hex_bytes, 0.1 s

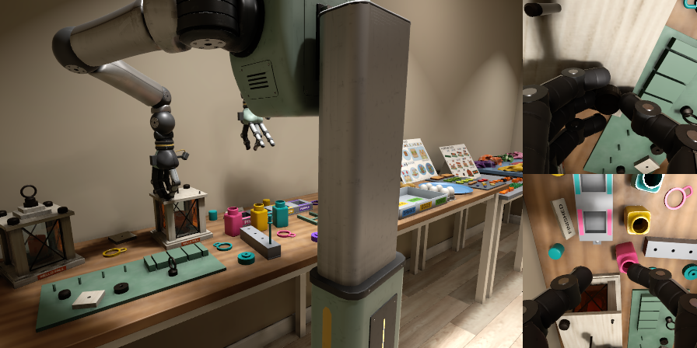R -40 102 1161, 0 100 -1, 61 -1 -79, 29, tips 0 -24 145, 23 102 129, 0 23 146, -23 101 131. L -318 236 959, 0 100 0, 78 0 -62, 18, tips 0 17 143, 23 -9 143, 0 -19 147, -23 -9 143. Base. Camera 426, 0 18 98, 100 2 0

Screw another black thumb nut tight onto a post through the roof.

800800800800800800C388008008008008008008008008008008008007FD8077FD7F97FEA9EFB58008008008008008008008207F480080080C800800800
